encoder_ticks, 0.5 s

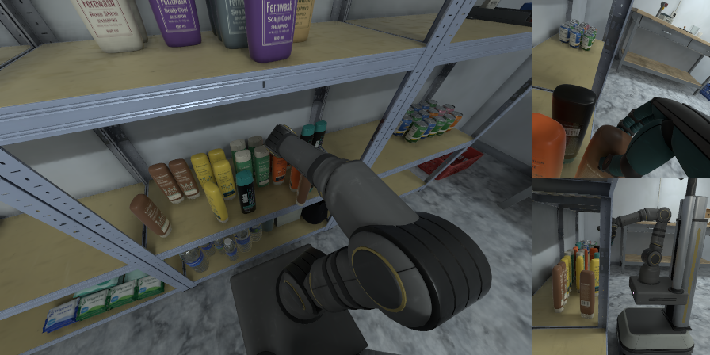R joints -14 -19 -17 127 -50 75 136, 342 -160 210, 34 -16 -93, -44 -90 -1, 28, tips 13 16 105, 17 56 105, 4 57 106. Torso joints 173. Base. Camera 12 129 639, 61 -24 -75, -37 -93 0
1891,1830,1851,3496,1483,2904,3597,28,13,16,105,17,56,105,4,57,106,173,0,0,2048

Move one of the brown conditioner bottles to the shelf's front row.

1819,2002,1960,3365,1577,2967,3707,13,16,48,93,17,36,98,4,43,101,173,0,0,2048
